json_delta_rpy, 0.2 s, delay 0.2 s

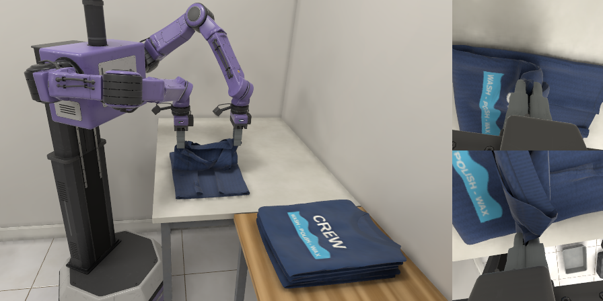R 344 47 126, 0 0 -100, 51 -86 0, 5. L 526 168 126, 0 0 -100, 51 -86 0, 7. Base. Camera 864 -925 638, -30 85 -44, 93 35 6

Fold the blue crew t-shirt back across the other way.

{"right": {"position": {"x": 0.9, "y": -10.8, "z": 0.8}, "rotation": {"roll": 0.2, "pitch": -0.1, "yaw": -1.8}, "grip": 0.02}, "left": {"position": {"x": 4.2, "y": -17.3, "z": 0.3}, "rotation": {"roll": 0.4, "pitch": -0.1, "yaw": -2.2}, "grip": 0.06}, "base": {"forward": 0.0, "left": 0.0, "turn_left": 2.0}}
